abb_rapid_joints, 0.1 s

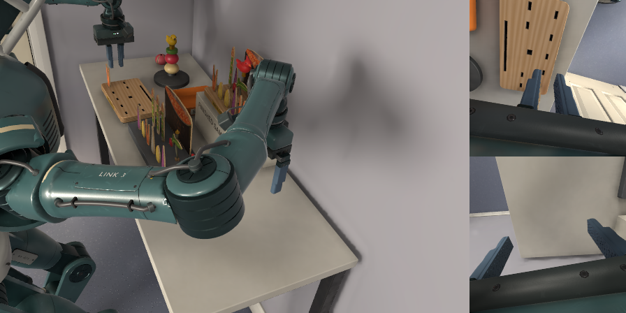R joints 121 54 -110 96 -72 93 -141, 468 -292 240, 0 0 -100, 0 100 0, 110. L joints 117 71 -115 97 -82 89 -71, 439 411 164, -1 0 -100, -100 9 1, 20. Torso joints 355. Base. Camera 15 -776 783, 49 61 -62, 82 -56 10
T_ROB_R: MoveAbsJ [120.7,53.6,-110.4,95.7,-71.9,93.1,-140.7], vmax, fine, tool0;
T_ROB_R: g_MoveTo 110.0;
T_ROB_L: MoveAbsJ [116.7,70.9,-115.5,97.4,-81.6,89.5,-70.8], vmax, fine, tool0;
T_ROB_L: g_MoveTo 20.3;
Set_torso [354.9];
Set_base [0.0,0.0,0.0];

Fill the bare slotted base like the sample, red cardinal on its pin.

T_ROB_R: MoveAbsJ [120.6,53.7,-110.5,95.7,-72.0,93.0,-140.7], vmax, fine, tool0;
T_ROB_L: MoveAbsJ [118.8,66.5,-117.8,103.2,-79.1,87.1,-61.9], vmax, fine, tool0;
Set_base [-0.1,0.3,0.0];
